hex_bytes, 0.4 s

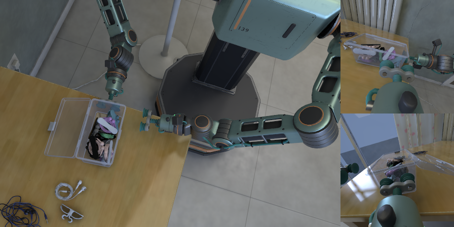R -61 1029 417, -17 7 -98, -99 -1 17, 0. L 51 988 367, -96 22 16, 17 0 99, 40. Camera 1075, 13 92 37, 99 -14 0

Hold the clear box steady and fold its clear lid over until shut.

8008017FF800800800FFF75C84293A7FE8BC7FA000
